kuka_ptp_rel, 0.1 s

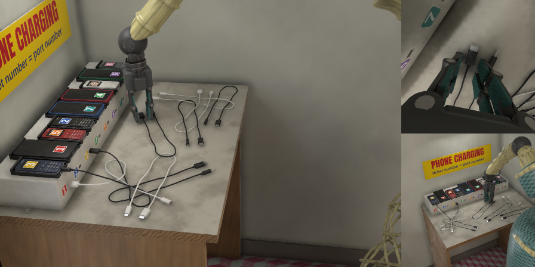R joints 122 24 -4 79 -6 -44 64, 824 -493 23, -2 10 -100, -99 -14 1, 30. Torso joints 637. Base. Camera 825 929 802, -11 -85 -52, -99 15 -4

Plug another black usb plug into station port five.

PTP_REL {A1 -0.19, A2 -0.11, A3 0.00, A4 -0.09, A5 0.00, A6 0.19, A7 0.05}
